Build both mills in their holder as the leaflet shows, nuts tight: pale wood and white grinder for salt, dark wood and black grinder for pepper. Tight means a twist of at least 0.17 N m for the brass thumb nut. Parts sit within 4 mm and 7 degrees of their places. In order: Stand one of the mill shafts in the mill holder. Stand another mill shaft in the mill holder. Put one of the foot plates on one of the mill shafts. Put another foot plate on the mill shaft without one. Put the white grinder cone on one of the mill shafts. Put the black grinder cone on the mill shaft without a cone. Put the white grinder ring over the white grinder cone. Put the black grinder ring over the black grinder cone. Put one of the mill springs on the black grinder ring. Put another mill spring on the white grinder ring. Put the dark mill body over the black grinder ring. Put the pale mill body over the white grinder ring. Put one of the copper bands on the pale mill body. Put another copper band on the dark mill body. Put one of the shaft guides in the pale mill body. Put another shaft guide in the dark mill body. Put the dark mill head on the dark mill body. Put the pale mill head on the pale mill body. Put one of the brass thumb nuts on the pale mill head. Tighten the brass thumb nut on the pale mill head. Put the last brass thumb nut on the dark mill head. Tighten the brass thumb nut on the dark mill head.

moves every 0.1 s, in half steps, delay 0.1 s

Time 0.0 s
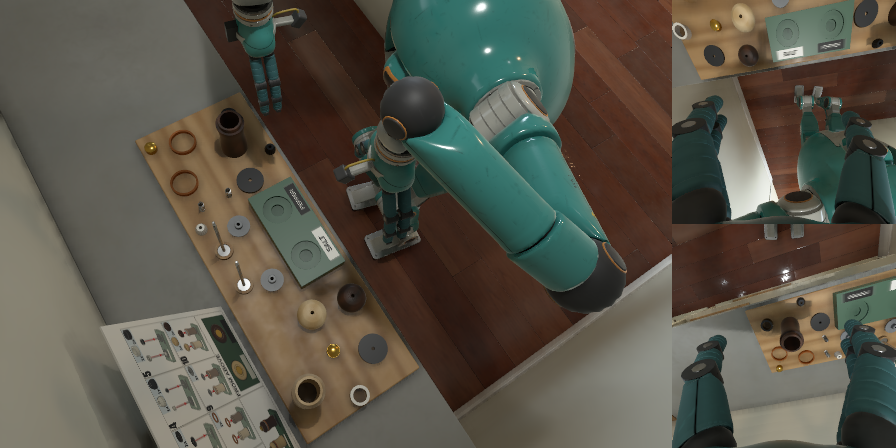C570 R482698391500600501535500406126t500425646i512574647m488574647e473653464 L532685328500600500465500594126t500575645i512426647m488426647e590651288

hold
R500492500e496508498 L500494500
R501476502499500503500e493512493 L503478501e492494495
R503458501e496504491 L504460502499500503500e490484495
R503446501e502492489 L503448501499500503500e491474497
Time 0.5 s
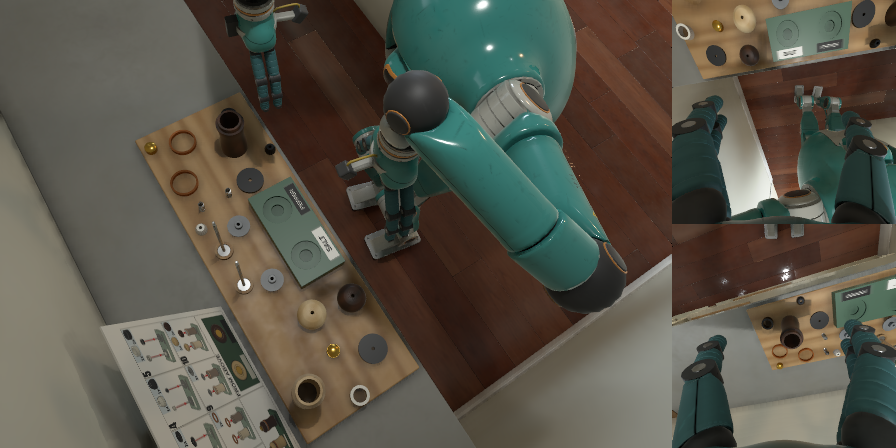C570 R482694391499600500535500406126t500425646i512574647m488574647e472654463 L533681328500600500465500594126t500575645i512426647m488426647e589650288

R503442501498500501500e507484488 L503444501e490468499
R500450500e512478492 L501452502e494468502
R500462500e514478496 L501462502500500500500e498470501
R500466500e517480494 L500462500e497472502
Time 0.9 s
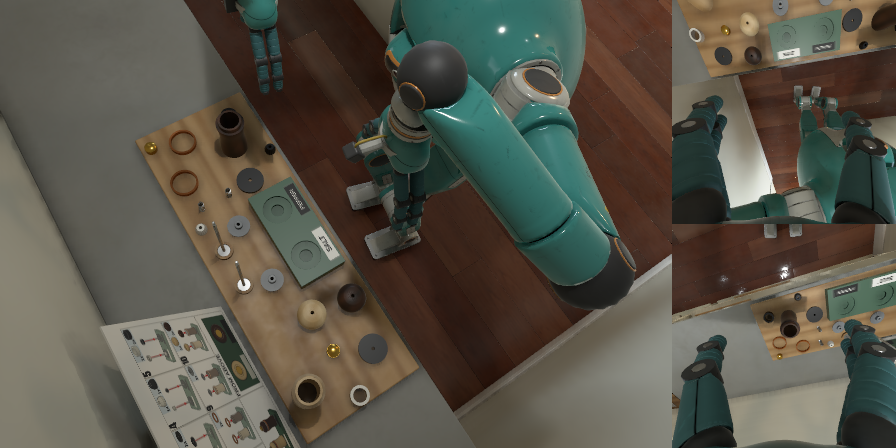C570 R483682391498600499535500406126t500425646i512574647m488574647e474650461 L533670328499600499465500594126t500575645i512426647m488426647e587643288

R499470498502500499500e520482494 L497468499e495476503
R496490498e520496494 L494486499501500497500e492488503
R494508499502500496500e511514495 L493504497502500496500e486508500
Re502514496 L493508497
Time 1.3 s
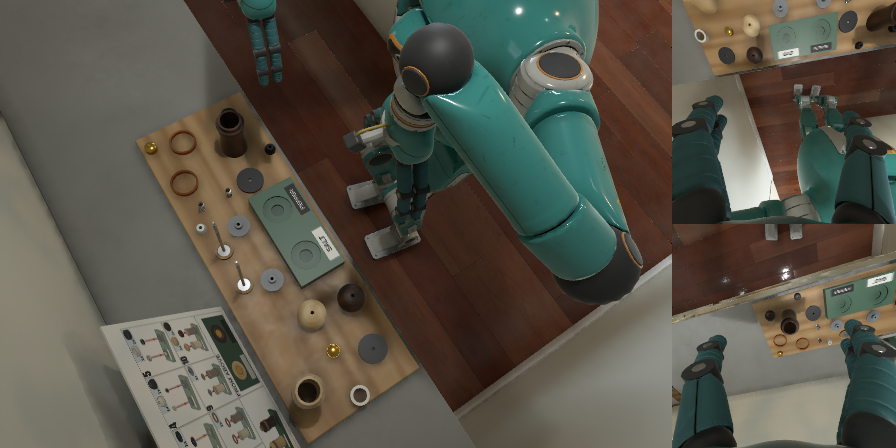C570 R482677391499600500535500406126t500425646i512574647m488574647e478647460 L533664328499600499465500594126t500575645i512426647m488426647e586639288

R497508499
hold
hold
B500501502
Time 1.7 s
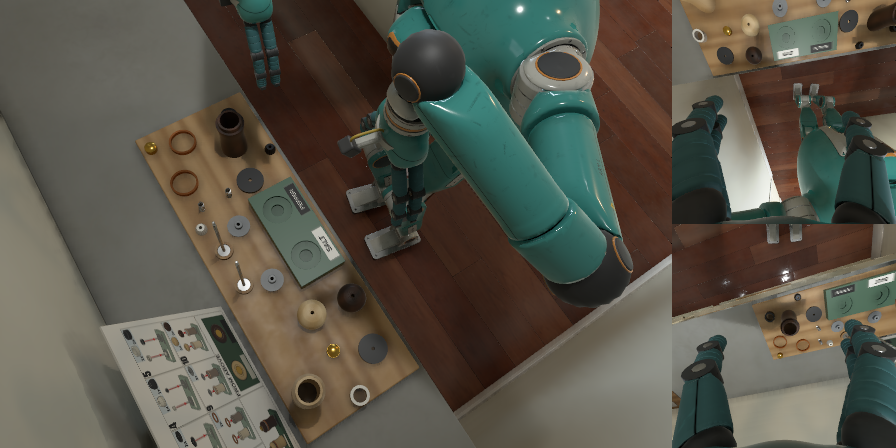C570 R482679391501600501535500406126t500425646i512574647m488574647e478649459 L532665328500600500465500594126t500575645i512426647m488426647e585640288

B501506509
B503514522
B505522534
B505527542
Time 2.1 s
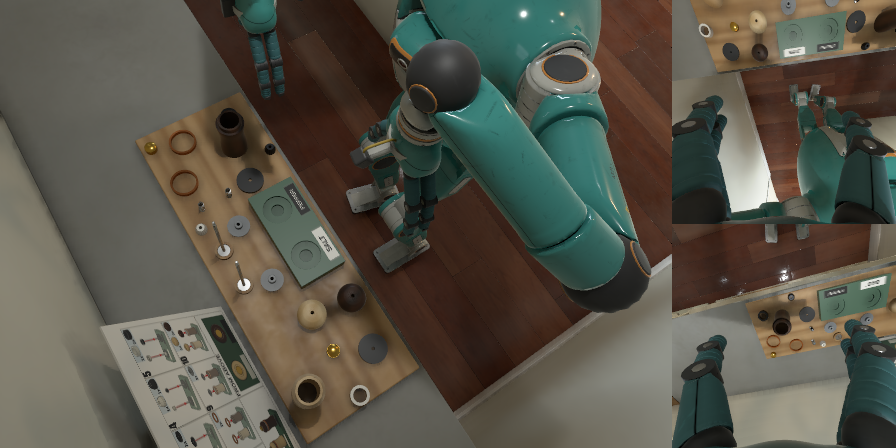C570 R484679383501600500539500408126t500425646i512574647m488574647e478649453 L537665322500600500461500592126t500575645i512426647m488426647e589640285

B505530546
B505529545
B505524538
B504517528
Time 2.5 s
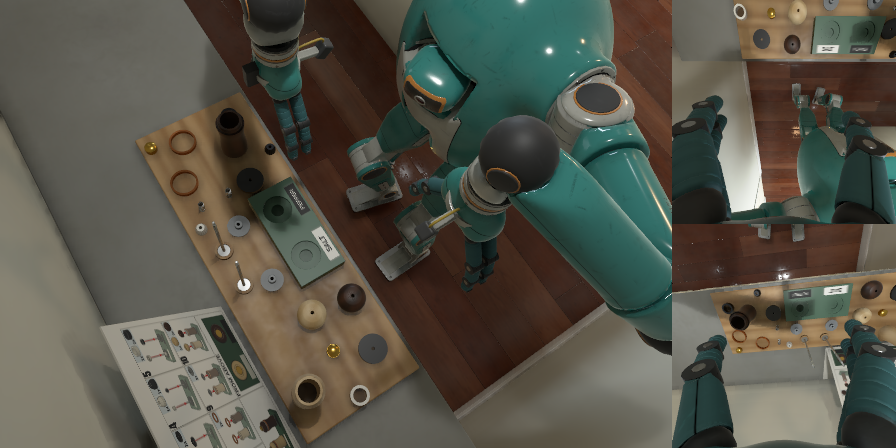C570 R494679353500600501552501414126t500425646i512574647m488574647e477649420 L555665301500600500447500585126t500575645i512426647m488426647e615640273

B502509515
hold
hold
hold
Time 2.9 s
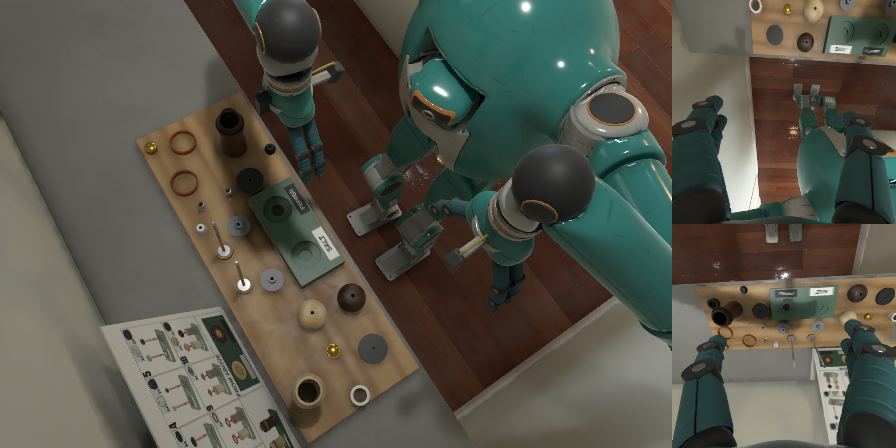C570 R496679349500600501554501416126t500425646i512574647m488574647e478649415 L559665298500600500445500584126t500575645i512426647m488426647e619640271

hold
hold
hold
hold
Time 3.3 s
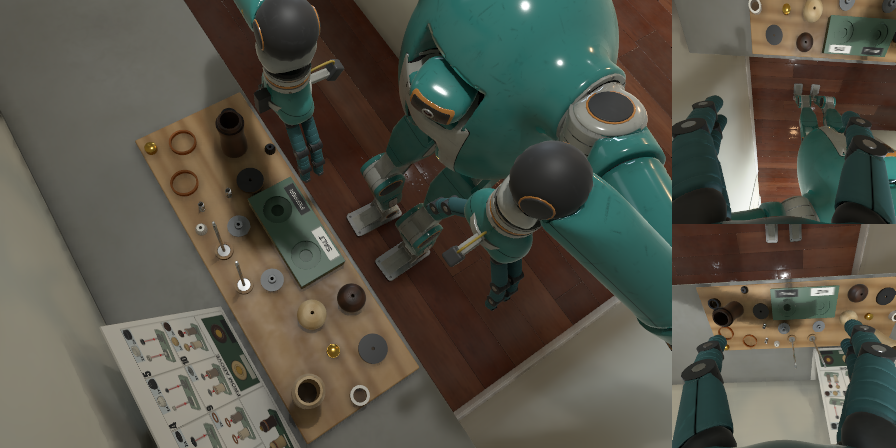C570 R496679349500600501554500416126t500425646i512574647m488574647e478649415 L559665299500600500445500584126t500575645i512426647m488426647e619640271

hold
hold
hold
R500500500
hold
L500500500
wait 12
Rt500501500i500499500m500499500
R497502499501492497500t500509500i500491500m500491500
R496504498504484495500t500512500i500488500m500488500e502490499
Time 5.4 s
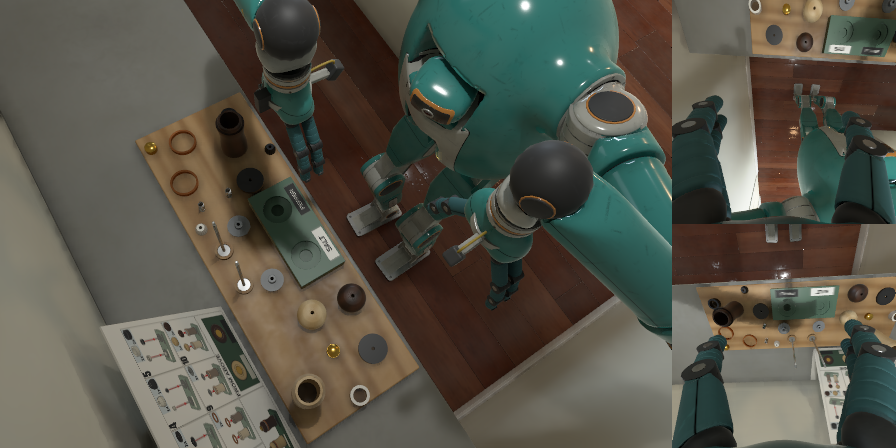C570 R496679349500600501554500416126t500425646i512573647m488573647e478649415 L559665299500600500445500584126t500575645i512426647m488426647e619640271

R492506495507476493500t500511500i500489500m500489500e504476499
R490506492508470490500t500508499i500490499m500490499e508470497
R490508492508466490500t500506500i500489500m500489500e512470492
R490508492509464492500t500506500i500489500m500489500e514470488
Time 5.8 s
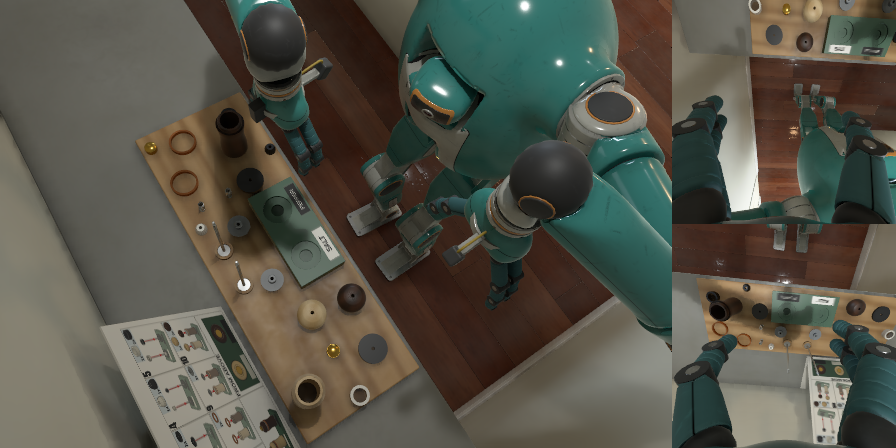C570 R495680348506600506568501426104t500439646i512559647m488559647e479645415 L559665299500600500445500584126t500575645i512426647m488426647e619640271

R490508492511464491500t500506500i500488500m500488500e518470484
R490510492512464492500t500507500i500489496m500489496e519474478
R492506491510464493500t500508499i500489491m500489491e524472475
R492510491513464494500t500508500i500487485m500487485e526476471
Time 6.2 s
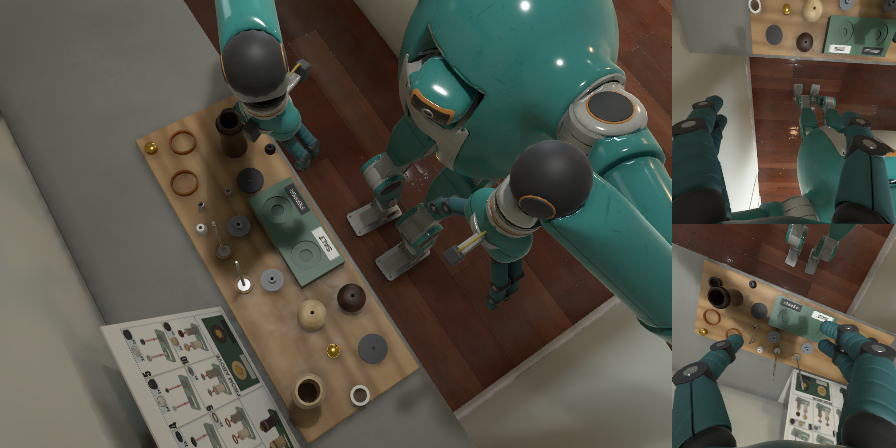C570 R493682347509598516585500448082t500446646i512545646m488545646e483639411 L559665299500600500445500584126t500575645i512426647m488426647e619640271

R492508491511464495500t500509497i500488488m500488488e530474466
R492512491514464496500t500509493i500489492m500489492e530482466
R492506491512464497500t500509490i500490497m500490497e535478465
R495514492513464498500t500513487i500489499m500489499e534486464
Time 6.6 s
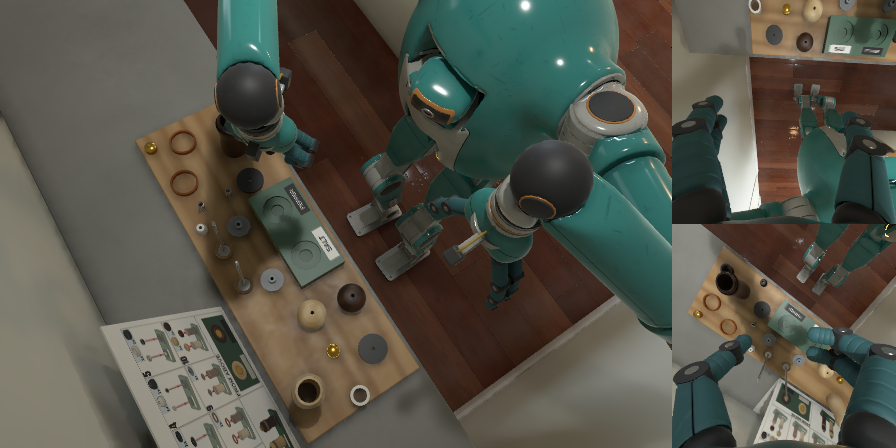C570 R491683345508596527596500472055t500457643i512529632m488529632e489634404 L559665299500600500445500584126t500575645i512426647m488426647e619640271

R495506492513464498500t500511490i500489500m500489500e538484463
R493512490513464498500t500509494i500495500m500495500e537492462
R493510490513464501500t500506498i500496500m500496500e533500467
R495510492514464503500t500505500e531502468
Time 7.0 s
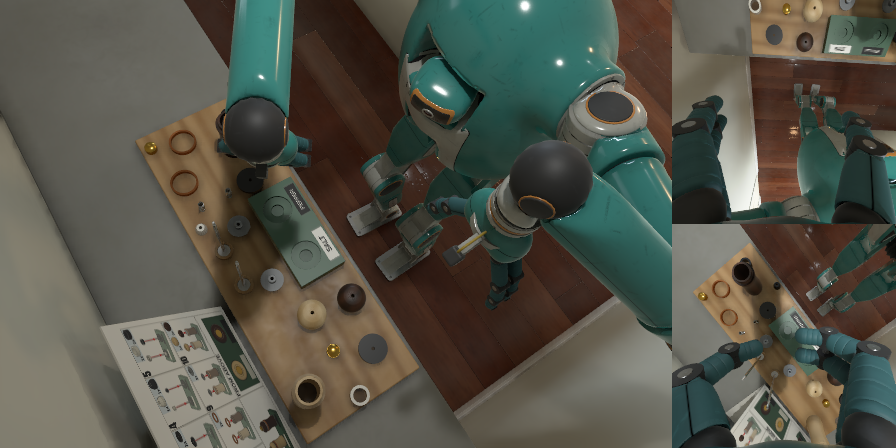C570 R489686343500592539600499503029t500472629i512518631m488518631e498632394 L559665299500600500445500584126t500575645i512426647m488426647e619640271

R495510492514464503500t500508500e534500471
R496512491514464503500e529504474
R496508491512464504500t500506500
R495512492513464506500t500500499e521502481
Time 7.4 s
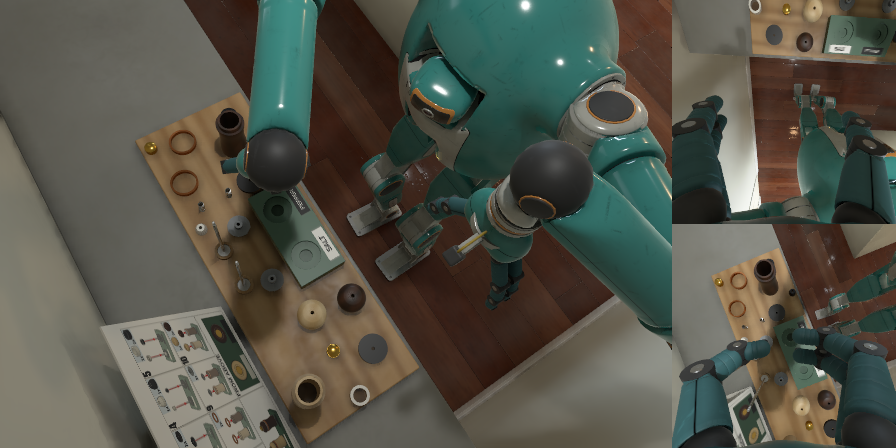C570 R487687342488588546596500527021t500479629i512516631m488516631e504632389 L559665299500600500445500584126t500575645i512426647m488426647e619640271

R495510492512464507500t500503499i500497499m500497499e526490485
R496510491512464507500t500502500i500499500m500499500e523492487
R497508492512464507500t500503499i500497499m500497499e516494492
R497514492512464507500t500501500i500501500m500501500
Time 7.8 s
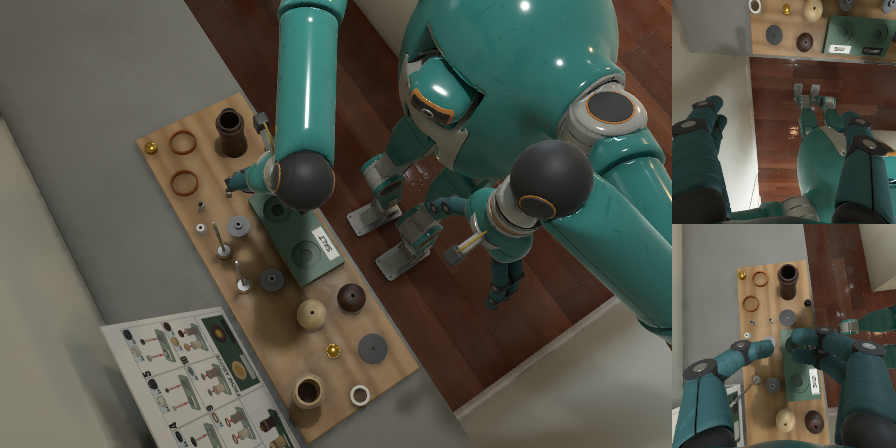C570 R486689340471582549586500552016t500482629i512515630m488515630e509631386 L559665299500600500445500584126t500575645i512426647m488426647e619640271

R497510492509464511500
R497512492509464511500t500500501
R497510492509464511500
R497510492508464512500
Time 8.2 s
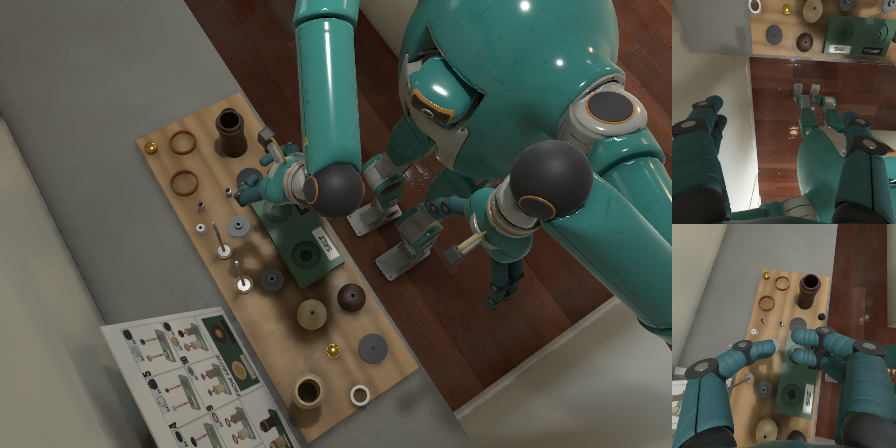C570 R485692338453576545568500573016t500483629i512515630m488515630e510630385 L559665299500600500445500584126t500575645i512426647m488426647e619640271

R497512492508464512500e509482503
R497512492508464512500
R497510492506464513500
R498510494503464512500
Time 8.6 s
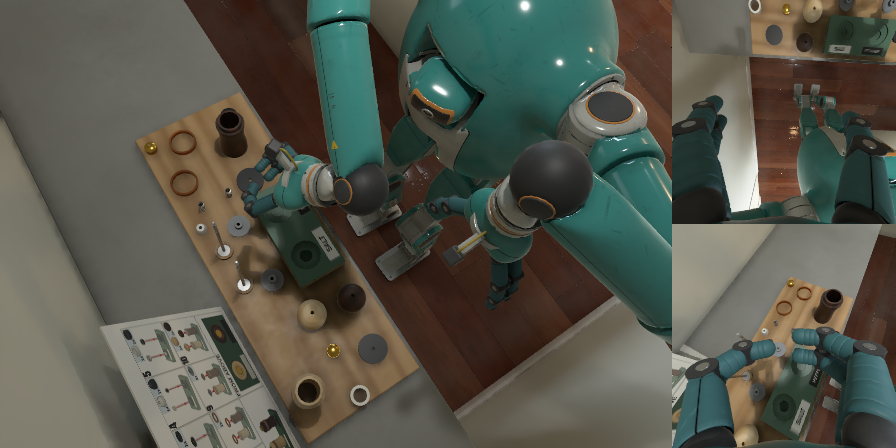C570 R484694336435568534546500589016t500483629i512516630m488516630e512627386 L559665299500600500445500584126t500575645i512426647m488426647e619640271

R498510494503466512500
R498512494504466514500
R497512492503464515500
R497512492501464516500
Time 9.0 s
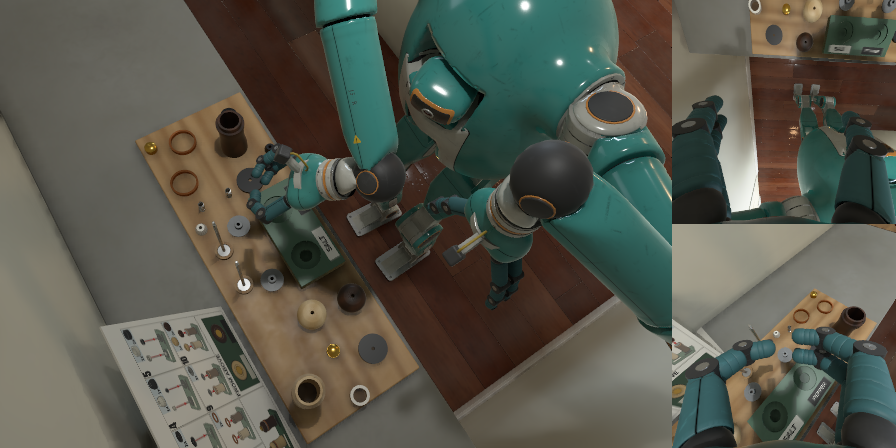C570 R483697335422560517521500598016t500483629i512516630m488516630e512624387 L559665299500600500445500584126t500575645i512426647m488426647e619640271

R497510495501466516500
R497512495500466514500
R498512494499466517500
R498512494496468519500
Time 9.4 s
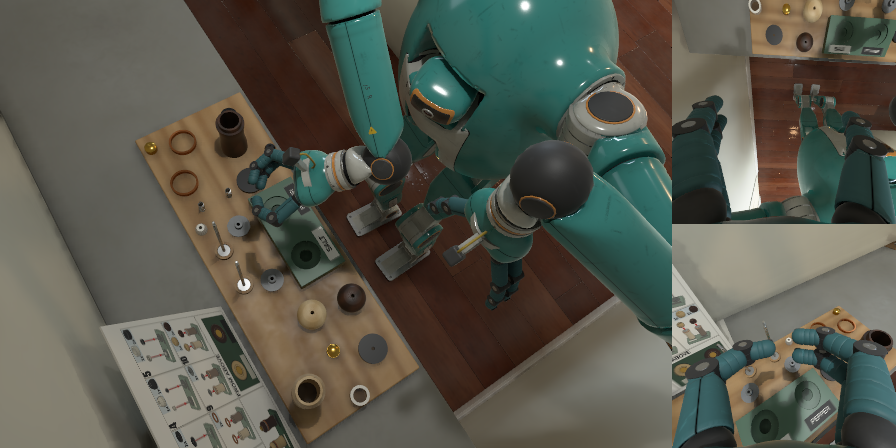C570 R482699333414551495494500600016t500483629i512516630m488516630e512621389 L559665299500600500445500584126t500575645i512426647m488426647e619640271

R497512492495468522500
R497512492495470525500
R500514493491478527500
R499514491489486531500
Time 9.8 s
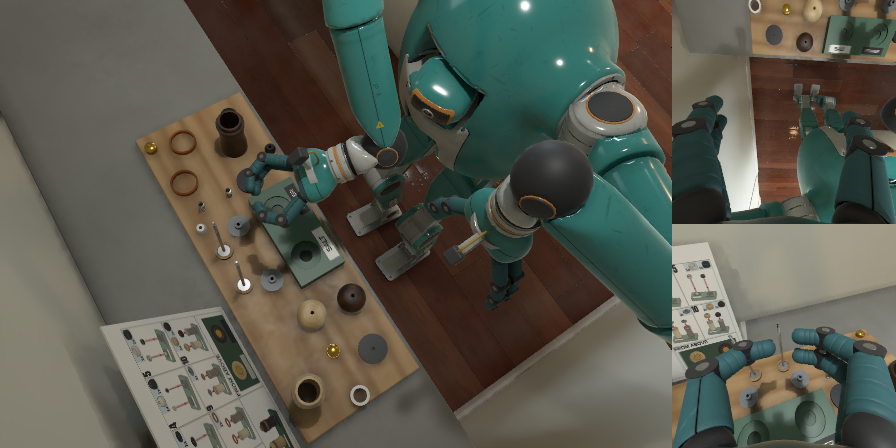C570 R481701330410532470468500595016t500483629i512516630m488516630e514623387 L559665299500600500445500584126t500575645i512426647m488426647e619640271

R499516491487492535500
R497518488486494533500
R498532471489496527500
R500548452491500520500
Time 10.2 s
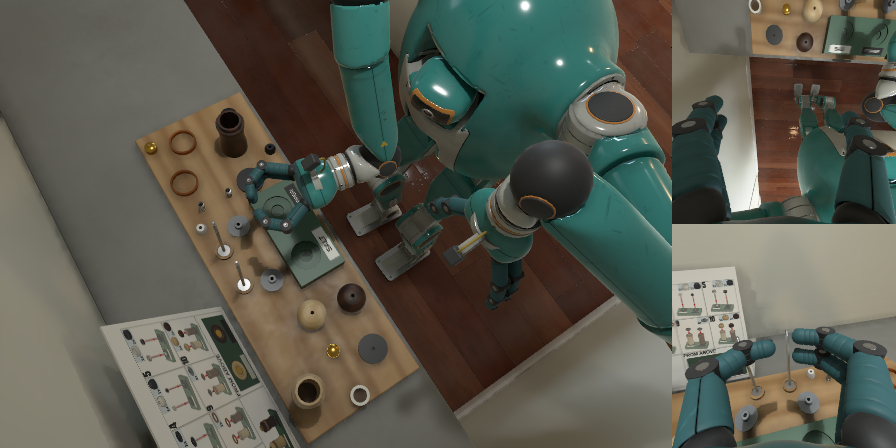C570 R481704328408510462462500593016t500483629i512516630m488516630e519632380 L559665299500600500445500584126t500575645i512426647m488426647e619640271

R509564437
R518566429499500503500e503600479
R518554440e490590492
R514536460e492564498
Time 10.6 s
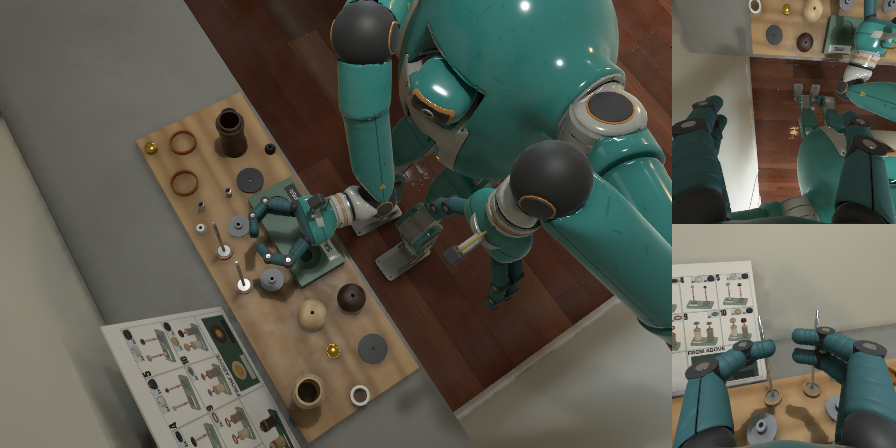C570 R483718313407500462462500593016t500483629i512516630m488516630e521657372 L559665298500600500445500584126t500575645i512426647m488426647e619640271

R509516480e497532499
hold
hold
R500502500
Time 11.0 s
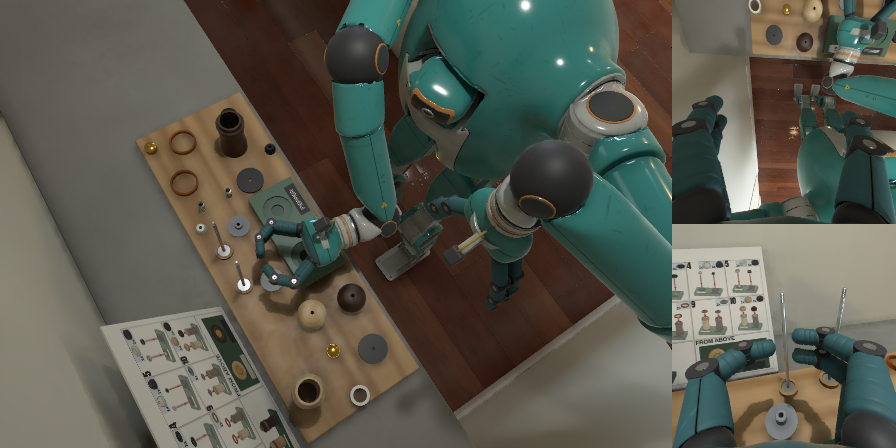C570 R485721310407500462462500593016t500483629i512516630m488516630e521661372 L559665299500600500445500584126t500575645i512426647m488426647e619640271

hold
hold
hold
R487498494
R472498490e481508508
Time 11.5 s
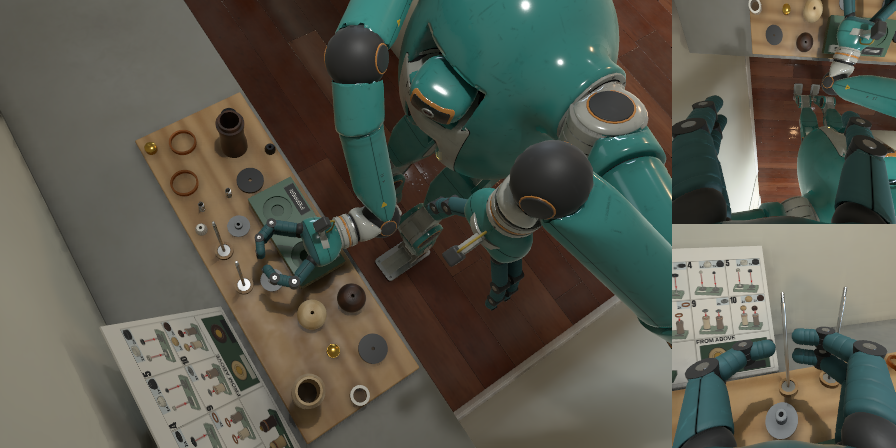C570 R485721309408500462462500592016t500483629i512516630m488516630e521661372 L559665299500600500445500584126t500575645i512426647m488426647e619640271

R461498487e470516512
R457500485e473516510
R467500486e481512508
R477500491503500501500e486510507
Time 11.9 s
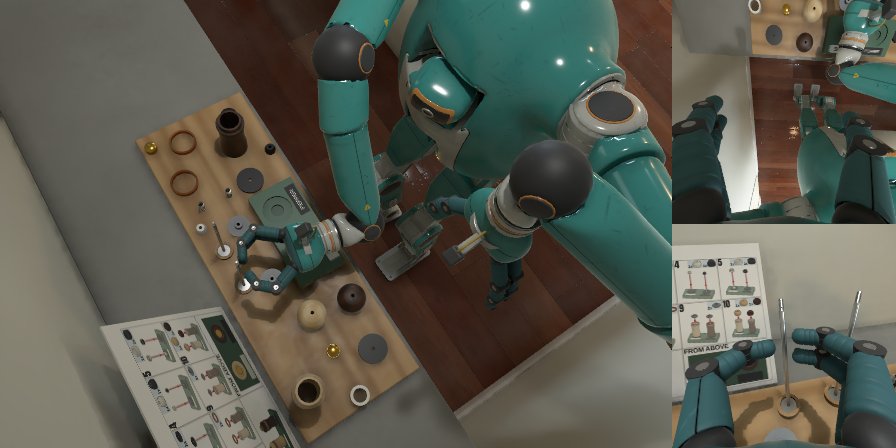C570 R476721306407500462462500593016t500483629i512516630m488516630e516663374 L558665299500600500445500584126t500575645i512426647m488426647e619640271

R490498495
hold
hold
hold
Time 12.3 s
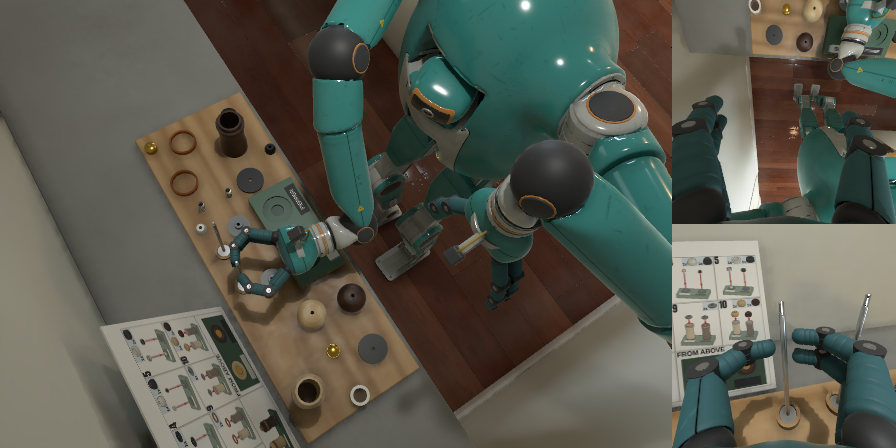C570 R474721305407500462462499593016t500483629i512516630m488516630e515665375 L559665299500600500445500584126t500575645i512426647m488426647e619640271

Rt500505500i500496500m500496500
Ri500495500m500495500
Rt500505500
Rt500504500i500495500m500495500
Rt500503500i500495500m500495500
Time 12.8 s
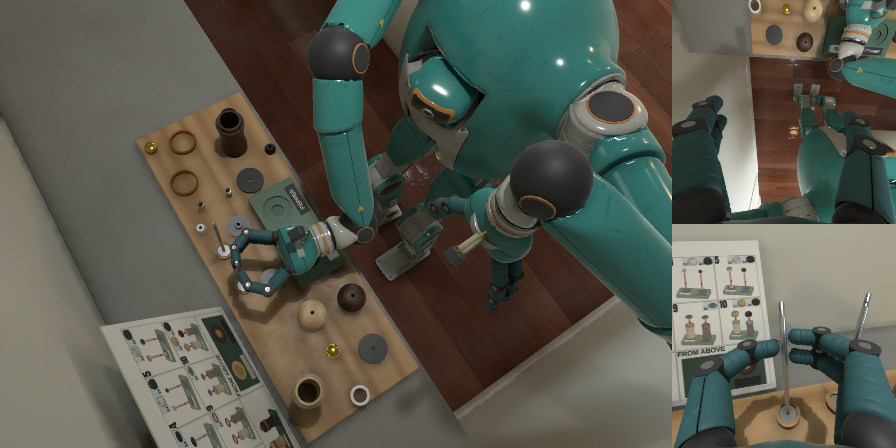C570 R474721305407500462462499593007t500487629i512512630m488512630e515665375 L559665299500600500445500584126t500575645i512426647m488426647e619640271

Rt500503500i500495500m500495500
Rt500500499i500500499m500500499
Rt500502497i500499498m500499498
hold
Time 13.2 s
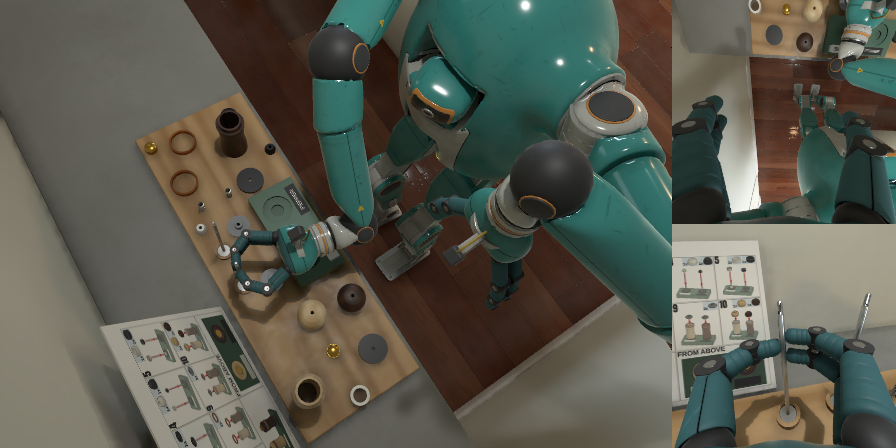C570 R474721305407500462462499593004t500489630i512509631m488509631e515665375 L559665299500600500445500584126t500575645i512426647m488426647e619640271

Rt500503498i500498499m500497499
Rt500503499
hold
Rm500498499
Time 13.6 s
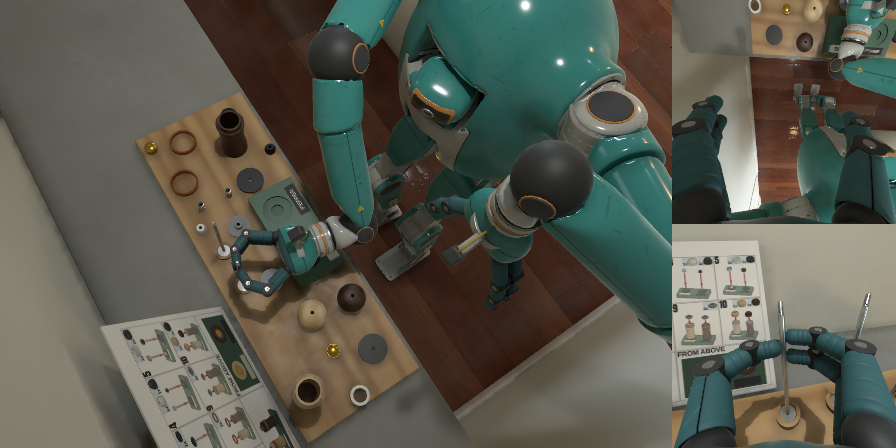C570 R474721305407500462462499593003t500489628i512509630m488509630e515665375 L559665299500600500445500584126t500575645i512426647m488426647e619640271

R500498500
R500492500
R500484500
R500478500
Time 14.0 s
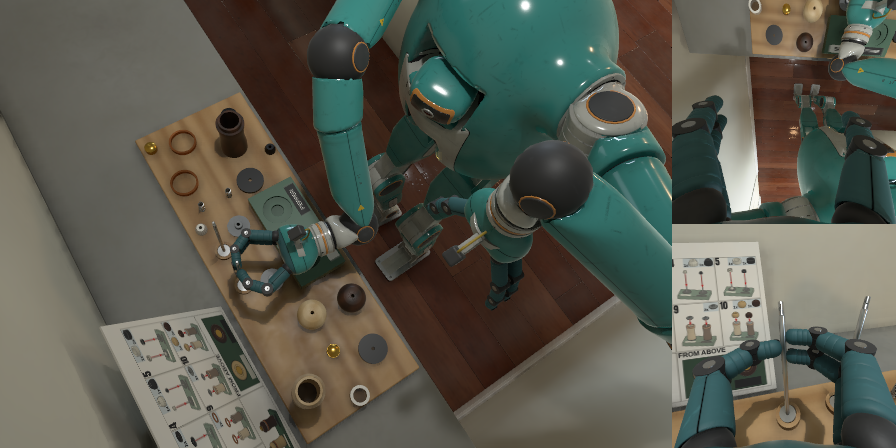C570 R475720305407500462462499593003t500489629i512509630m488509630e515664375 L559665299500600500445500584126t500575645i512426647m488426647e619640271

R503472501501498502500
R515466505504492502500
R533460507509488503500
R556458513513484506500
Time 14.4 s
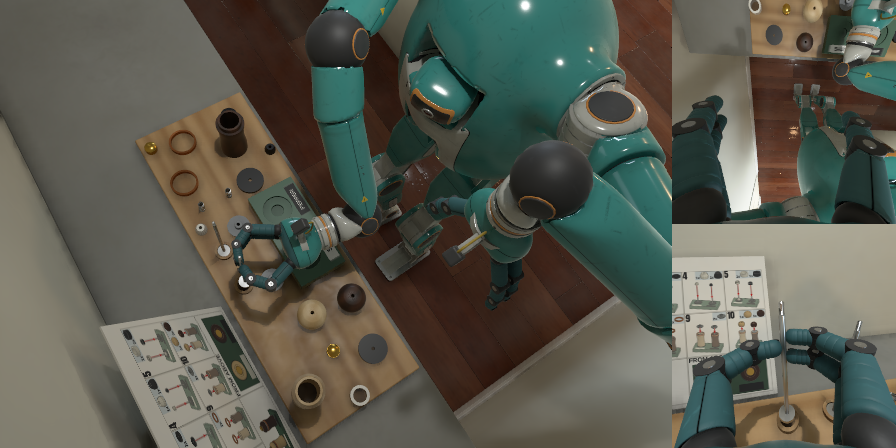C570 R477713306409500458458496591003t500489629i512509630m488509630e514658376 L559665299500600500445500584126t500575645i512426647m488426647e619640271

R579460518515482509500
R591470522517480511500
R595482522517478511500
R587498520515480512500
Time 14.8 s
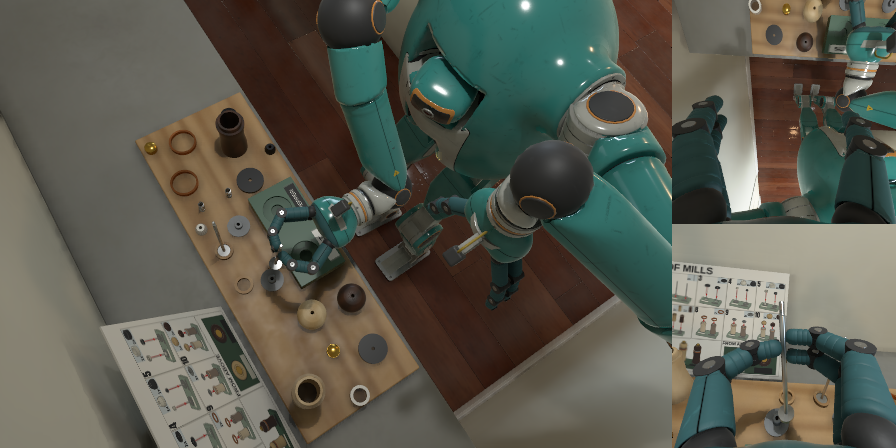C570 R495706310416500445446483582003t500489629i512509630m488509630e517645376 L559665299500600500445500584126t500575645i512426647m488426647e619640271

R572514515512484511500
R551532509510486508500
R530538506509488506500
R515534505506492506500
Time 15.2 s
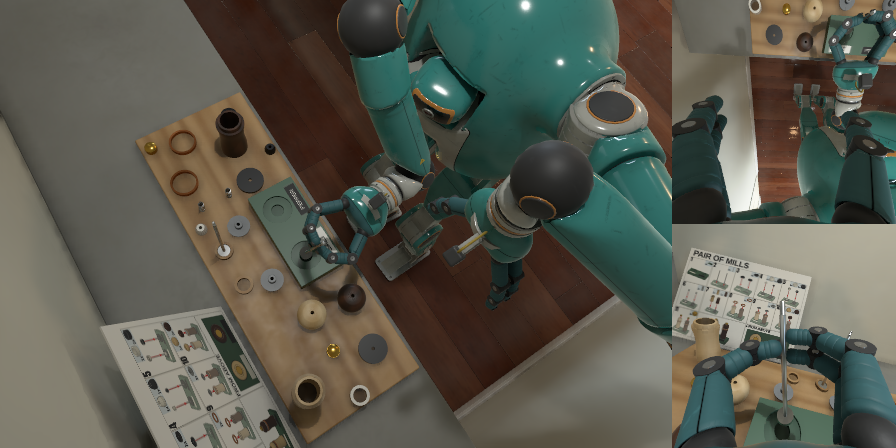C570 R509710313424500435438472573003t500489629i512509630m488509630e524644373 L559665299500600500445500584126t500575645i512426647m488426647e619640271

R504524502503494505500
R500514500
hold
hold
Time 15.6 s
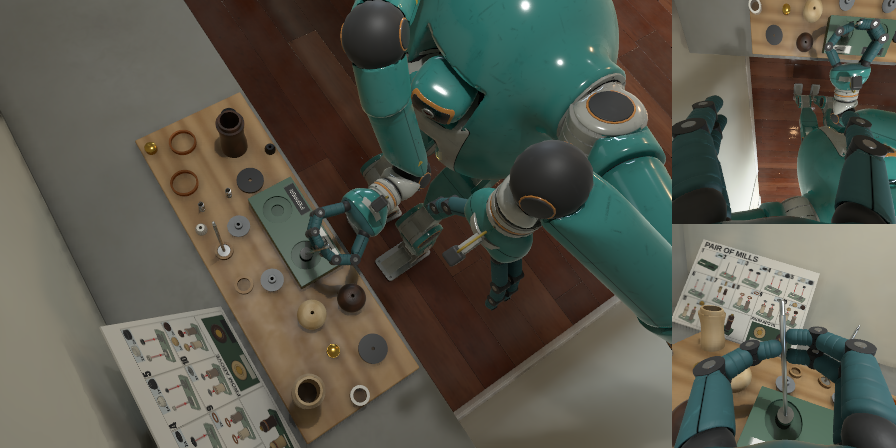C570 R510714313426499433436468570003t500489629i512509630m488509630e526648372 L559665299500600500445500584126t500575645i512426647m488426647e619640271

hold
hold
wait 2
R500504500503500501500t500502500i500497499
R497510499507500503500
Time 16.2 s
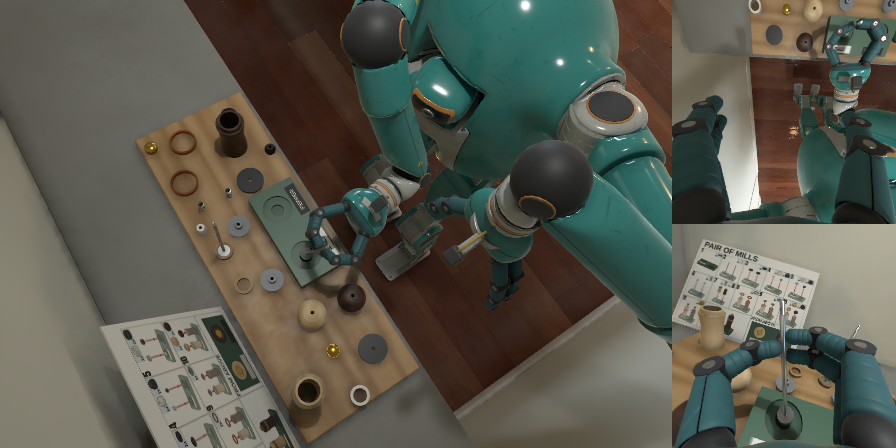C570 R510714313426499433436468570003t500489629i512509630m488509630e526648372 L559665299500600500445500584126t500575645i512426647m488426647e619640271

R497510499
R500508500
R502504499
R503502498
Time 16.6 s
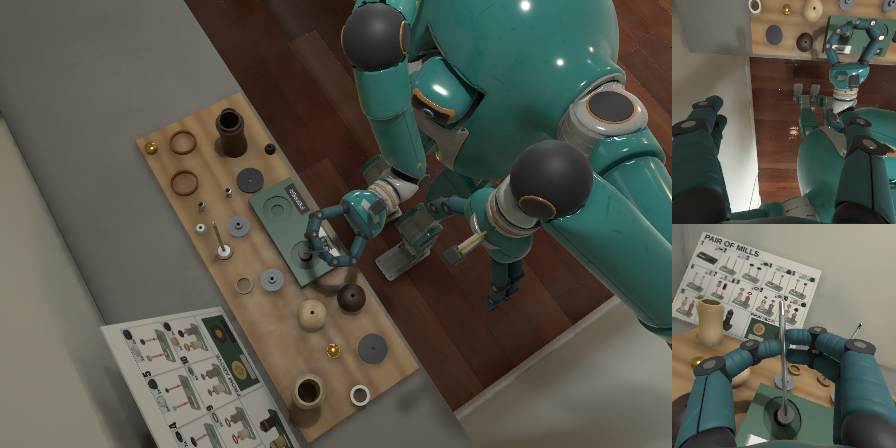C570 R510716313426500433437466569003t500489630i512509630m488509630e526649372 L559665299500600500445500584126t500575645i512426647m488426647e619640271

R504502495
R506502494
R506500494
R504500495
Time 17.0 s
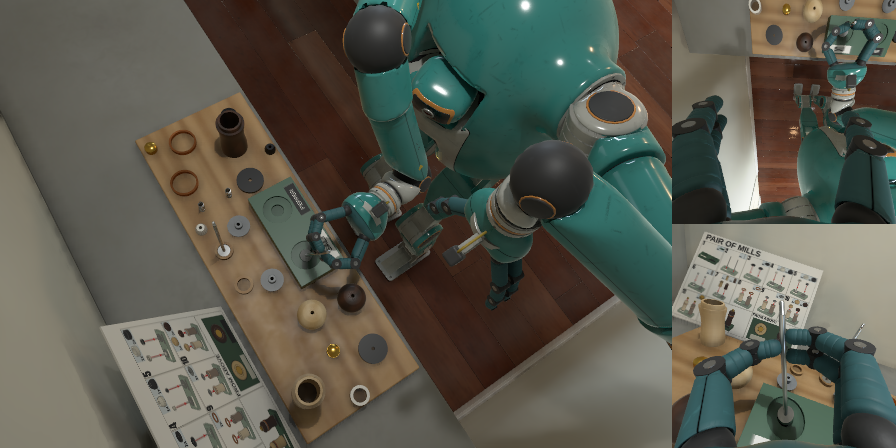C570 R510717312426500433437466569003t500489630i512509631m488509630e527649371 L559665299500600500445500584126t500575645i512426647m488426647e619640271

R498500501494500494500
R494500509488500489500
R485498517482500483500
R479496523480500480500
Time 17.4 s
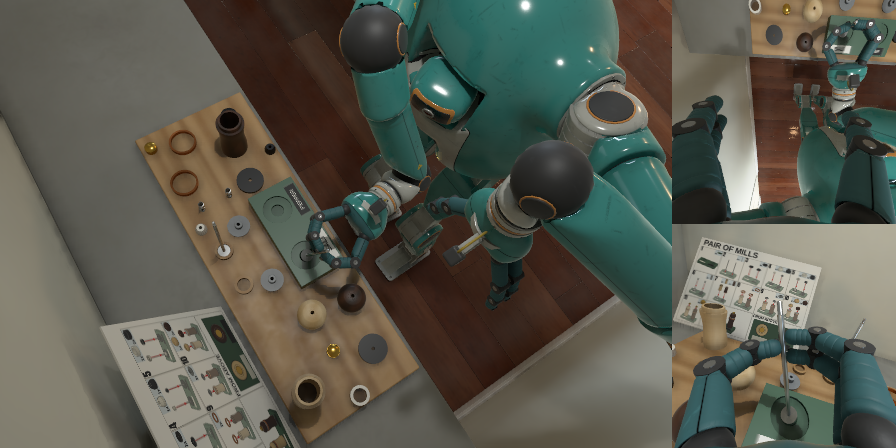C570 R510717313426500433435473571003t500489630i512509630m488509630e526650372 L559665299500600500445500584126t500575645i512426647m488426647e619640271

R474498529477500479500
R474500529477500479500
R483502518487500487500
hold
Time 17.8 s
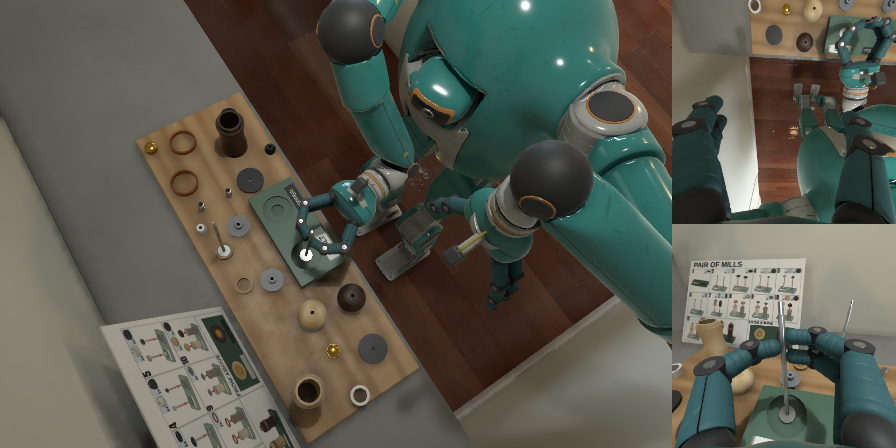C570 R504716318426501433433495574003t500489630i512509630m488509630e518650375 L559665299500600500445500584126t500575645i512426647m488426647e619640271

R500500500498502501500
hold
R500500500500500500500
hold
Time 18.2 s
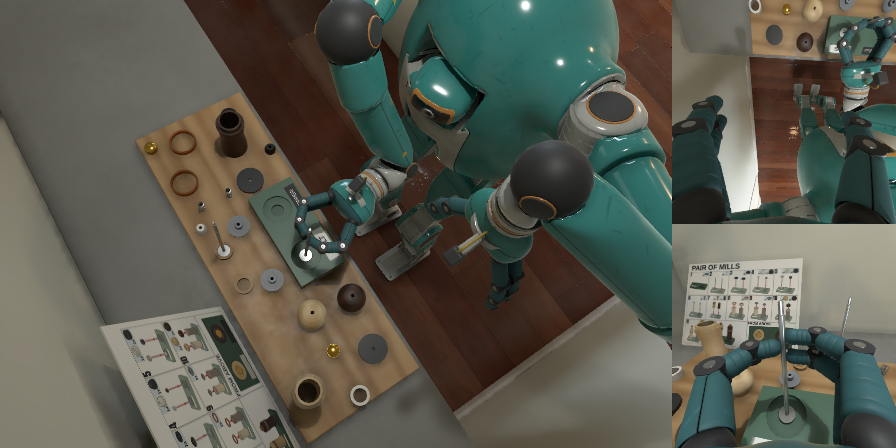C570 R504716319426500433433496574003t500489630i512509630m488509630e517650375 L559665299500600500445500584126t500575645i512426647m488426647e619640271

L500502500t500496500i500504500m500504500
R500500500t500501500i500499500m500499500 L498512497500492500500t500488500i500512500m500512500e507494503
R500502500t500499500i500501500m500501500 L493526493500484500500t500488500i500512500m500512500e514494503
Rt500498500i500502500m500502500 L490544488500476500500t500490500i500511500m500511500e514502500
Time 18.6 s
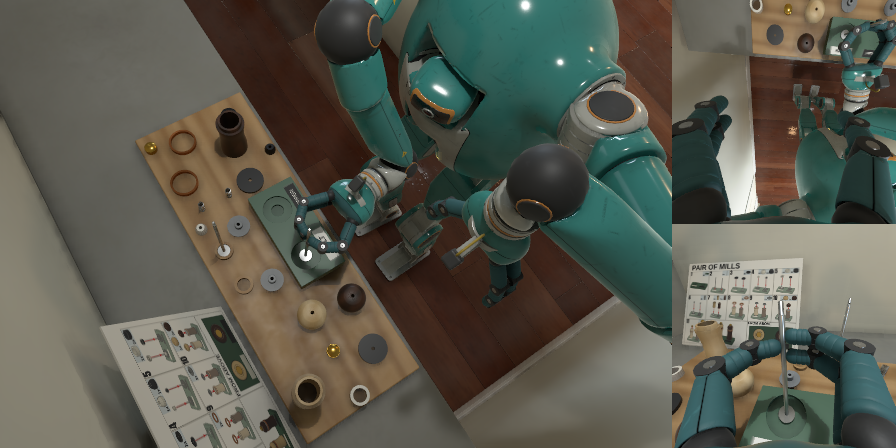C570 R504716319426500433433496574003t500489630i512509631m488509631e517650375 L558667298500600500442500581116t500567646i512434647m488434647e620640271

Rt500496500i500504500m500504500 L486560483500468500500t500493500i500511500m500511500
Rt500495500i500505500m500505500 L485564481500462500500t500494500i500511500m500511500
R501494502t500495500i500506500m500506500 L485562481498462501500t500495500i500511500m500511500
R516496513 L485566481500462500500t500494499i500511498m500511498
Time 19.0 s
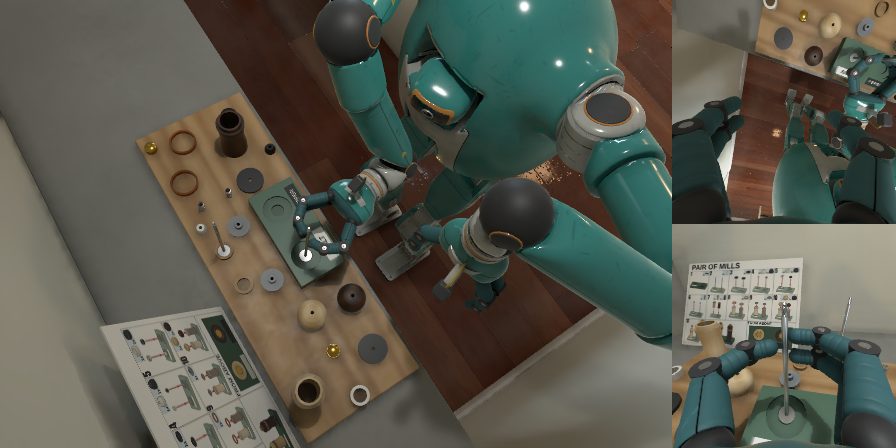C570 R504716319426500433433496574012t500484630i512513631m488513630e517650375 L555680294500600500424500565093t500558646i512448647m488448647e622642271

R527496527 L485566481500462500500t500493500i500511494m500511494
R525496546500502500500 L484566482500462500500t500492500i500512489m500512489
R510500560500506500500 L484566482500462500500t500491498i500506493m500506493
R470506565499510498500 L482566480498462501500t500491495i500504493m500504493
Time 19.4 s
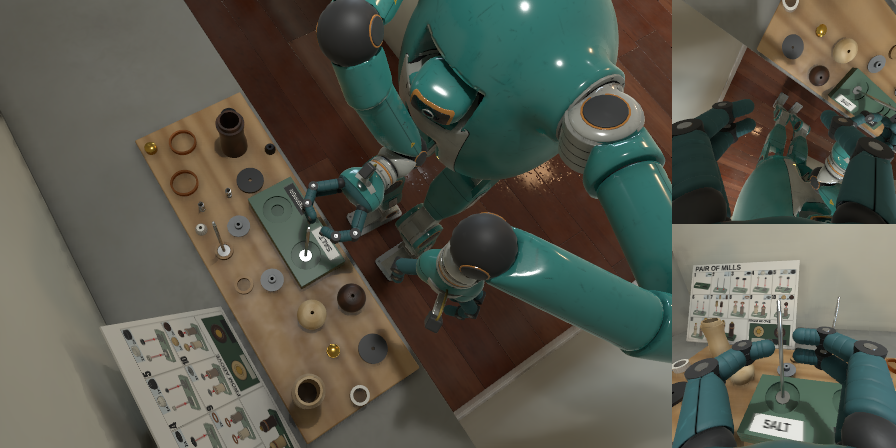C570 R509716326425501434434496575017t500482630i512517631m488516630e517650375 L552694290501600500408501540069t500549646i512463639m488463639e622646270

R431512559497512499500 L485566481498462501500t500491491i500502495m500502495
R406514535497512499500 L485566481500462500500t500495493
R396516508499512498500 L484564482500462500500t500495493
R396516479499512498500 L485564481498464501500t500496495
